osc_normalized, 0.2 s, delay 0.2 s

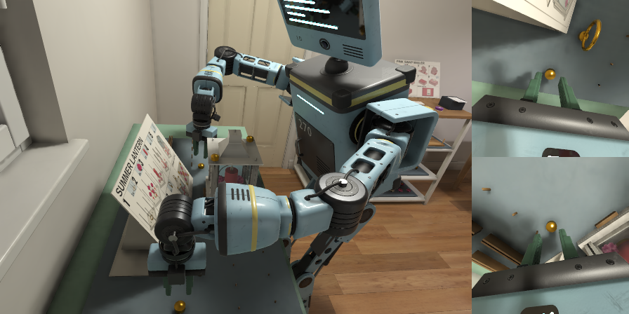R 467 -183 940, 0 0 -100, -76 65 -1, 33. L 628 380 937, 0 -1 -100, -98 20 0, 33. Base. Camera 668 771 1514, -30 -81 -51, -95 30 8

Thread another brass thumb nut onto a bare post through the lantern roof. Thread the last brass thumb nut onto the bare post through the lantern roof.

[0.004, -0.003, -0.003, 0.000, 0.000, 0.000, 0.39, 0.004, -0.001, 0.002, 0.000, 0.000, 0.000, 0.40, 0.000, 0.000, 0.000]
